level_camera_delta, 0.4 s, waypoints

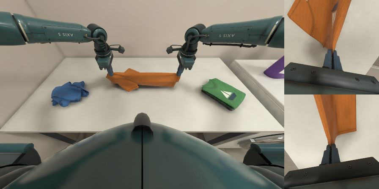R 214 358 435, 1 100 6, 0 -6 100, 3. L -179 358 436, 0 100 7, 1 7 -100, 4. Base. Head 0 52. Camera 1306, 0 79 62, 100 0 0

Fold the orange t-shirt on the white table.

R500525470506500501497 L500526470505500500496 B500500500 E500500
